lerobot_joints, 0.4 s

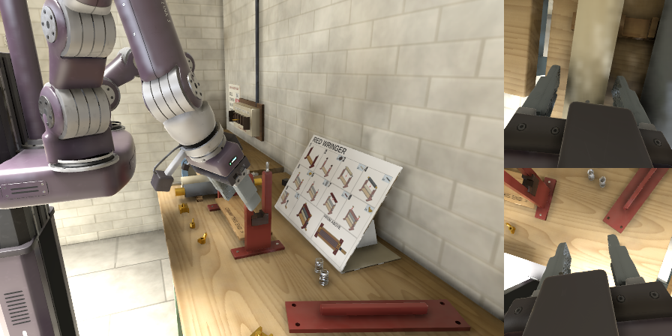R joints 57 26 -2 132 -118 -39 42, 335 -389 277, 49 26 -83, 45 -89 -2, 52. L joints 24 54 27 98 5 -28 -33, 456 379 41, 42 24 -87, 0 -96 -27, 72. Torso joints 799. Base. Camera 184 -898 499, 31 90 -30, 95 -32 -1
{"right_j1.pos": 57.4, "right_j2.pos": 25.7, "right_j3.pos": -2.1, "right_j4.pos": 132.5, "right_j5.pos": -118.2, "right_j6.pos": -38.8, "right_j7.pos": 41.8, "right_grip.pos": 56, "left_j1.pos": 24.4, "left_j2.pos": 53.6, "left_j3.pos": 27.5, "left_j4.pos": 97.9, "left_j5.pos": 5.4, "left_j6.pos": -28.4, "left_j7.pos": -33.0, "left_grip.pos": 77, "t1.pos": 799.0, "forward.pos": 0.0, "left.pos": 0.0, "turn_left.pos": 0.0}

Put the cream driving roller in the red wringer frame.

{"right_j1.pos": 57.5, "right_j2.pos": 25.7, "right_j3.pos": -2.1, "right_j4.pos": 132.5, "right_j5.pos": -118.2, "right_j6.pos": -38.8, "right_j7.pos": 41.8, "right_grip.pos": 56, "left_j1.pos": 24.6, "left_j2.pos": 54.0, "left_j3.pos": 27.5, "left_j4.pos": 97.5, "left_j5.pos": 5.2, "left_j6.pos": -28.4, "left_j7.pos": -33.0, "left_grip.pos": 77, "t1.pos": 799.0, "forward.pos": 0.0, "left.pos": 0.0, "turn_left.pos": 0.0}
